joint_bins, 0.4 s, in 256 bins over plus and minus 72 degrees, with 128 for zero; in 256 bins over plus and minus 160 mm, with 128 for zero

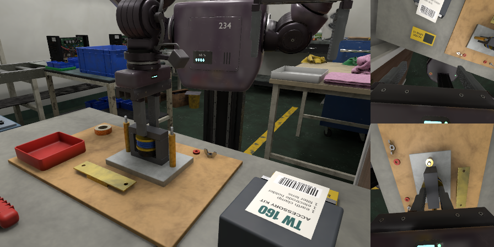R joints 127 13 -119 92 -69 35 89, 496 -47 97, 0 0 -100, 97 -23 0, 28. L joints 160 28 -138 101 -78 55 142, 451 211 251, 0 0 -100, 0 -100 0, 110. Torso joints 573. Base. Camera 916 186 288, -88 -32 -36, -34 94 -1

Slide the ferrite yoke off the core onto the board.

129 129 129 129 127 129 128 0 128 128 128 128 128 128 128 255 128 128 128 128
